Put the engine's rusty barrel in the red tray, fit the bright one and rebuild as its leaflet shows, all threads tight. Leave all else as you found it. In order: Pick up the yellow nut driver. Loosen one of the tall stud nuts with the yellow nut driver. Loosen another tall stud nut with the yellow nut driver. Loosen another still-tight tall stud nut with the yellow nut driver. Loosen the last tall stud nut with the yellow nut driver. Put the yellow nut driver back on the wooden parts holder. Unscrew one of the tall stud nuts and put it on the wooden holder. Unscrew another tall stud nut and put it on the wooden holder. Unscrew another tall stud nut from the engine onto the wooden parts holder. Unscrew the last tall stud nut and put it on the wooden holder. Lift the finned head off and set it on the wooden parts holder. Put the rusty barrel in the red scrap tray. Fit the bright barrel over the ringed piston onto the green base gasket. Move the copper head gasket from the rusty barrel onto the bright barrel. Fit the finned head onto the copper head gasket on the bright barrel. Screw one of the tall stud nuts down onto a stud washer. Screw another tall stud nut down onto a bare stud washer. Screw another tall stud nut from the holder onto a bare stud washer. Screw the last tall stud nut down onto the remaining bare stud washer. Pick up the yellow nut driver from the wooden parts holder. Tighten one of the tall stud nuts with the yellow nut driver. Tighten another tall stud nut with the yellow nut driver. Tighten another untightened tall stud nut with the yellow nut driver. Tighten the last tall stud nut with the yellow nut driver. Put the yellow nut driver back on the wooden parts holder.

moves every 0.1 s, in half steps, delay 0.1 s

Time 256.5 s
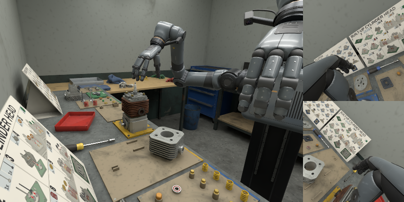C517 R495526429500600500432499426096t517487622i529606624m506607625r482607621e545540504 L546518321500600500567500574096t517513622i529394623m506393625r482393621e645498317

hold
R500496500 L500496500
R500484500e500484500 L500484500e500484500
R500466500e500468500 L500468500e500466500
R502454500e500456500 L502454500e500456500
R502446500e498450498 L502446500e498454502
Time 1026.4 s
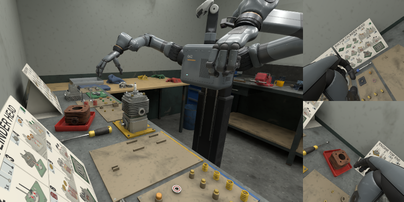C517 R436535496502600501417502444096t517479618i530613620m506614621r481614617e491482594 L546515360500600500577500564006t517470608i525438609m506456575r487460566e650481406

hold
hold
hold
Rt500501500m500497500
Rt500502501i500498501m500481500r501487503
Rt500505503i500495503m500446487r504452497
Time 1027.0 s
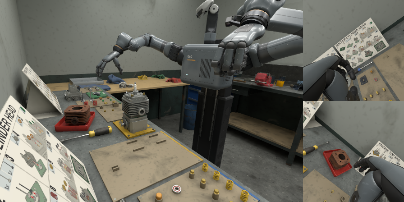C517 R436535496502600501417502444096t517480618i530613620m506612621r481614617e491482594 L547514359500600500577500564006t517470608i525438609m506456575r487460566e650481406

Rt500506504i499493504m500438465r506431470
Rt500506503m500455457r504445452
Rr501475459
hold
Rm500499495r500499493
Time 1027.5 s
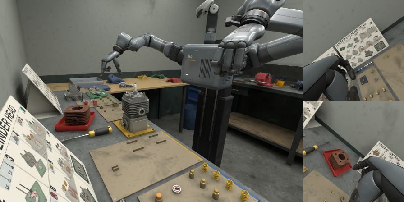C517 R436535496502600501417502444072t517487622i529606624m506545580r487540576e491482594 L547514359500600500577500564006t517470608i525438609m506456575r487460566e650481406

Rt500501500i500499500r500501495
R492506497500496500500t499506502i499494502
R477516492500488500500t500512502i499489501
R465538485498482502500t500514501i499490500
R456560482498478502500i499491498
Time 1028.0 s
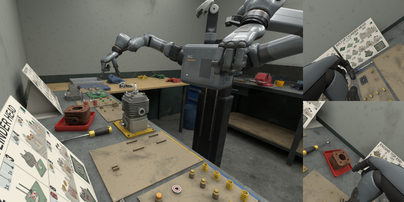C517 R433538495501600501420501440058t517494624i528595626m506544575r487541567e488482592 L547514359500600500577500564006t517470608i525438609m506456575r487460566e650481406

R463580485498482502500i500491492
R475594490498490502500i499488485
R490600497498494502500t499501496i499489486
R498602500t500506491i500490492
R500602500t500511485i499490498
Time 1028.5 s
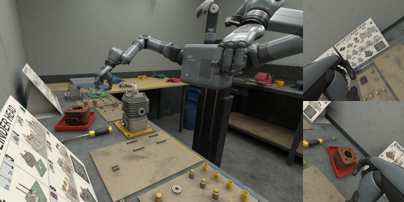C517 R426561492500600500428500430039t517505622i527577610m506544575r487541567e482487586 L546514359500600500577500564006t517470608i525438609m506456575r487460566e650481406

R500602500t500510487i499489500
R500590500t500509492i500494500
R500574500t500510497i500495499
R500554500t500511499
R502540502t500504500
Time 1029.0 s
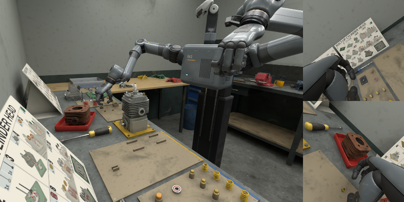C517 R426584492500600500428500430019t517519608i526566609m506544575r487541567e477494582 L546514359500600500577500564006t517470608i525438609m506456575r487460566e650481406

R502522500500500500500t500502499i499493498m500500498r500500498
R500508500t500499500i500499500m500500501r500499500
Rt500503500m500500501
Rt500504500i500503501r500500501
Rt501504499i500497499m500500499r500500499
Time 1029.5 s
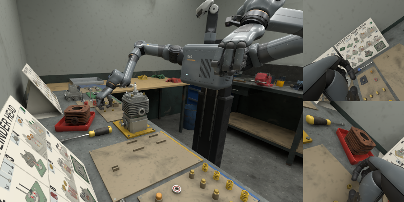C517 R426589492500600500428500430010t517526608i525562608m506544575r487540567e476497581 L546514359500600500577500564006t517470608i525438609m506456575r487460566e650481406

R500504500500502500500t500502500i500501500m500500499r500501500
R500510500500506500500m500500501
R502514500m500500501r500500501
R502516500
R500512500
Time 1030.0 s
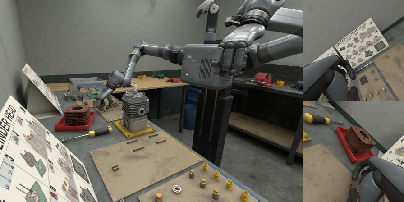C517 R426592492500600500426500432008t517529608i525564609m506544575r487540567e476499580 L546514359500600500577500564006t517470608i525438609m506456575r487460566e650481406

hold
hold
hold
R500502502
R500508502
R500510500
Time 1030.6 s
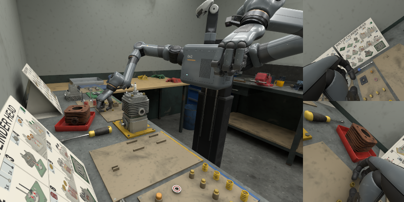C517 R426594492500600500426500432008t517529608i525564609m506544575r487540567e475499580 L547514359500600500577500564006t517470608i525438609m506456575r487460566e650481406

R500510500
R500500500
Ri500500501
hold
hold
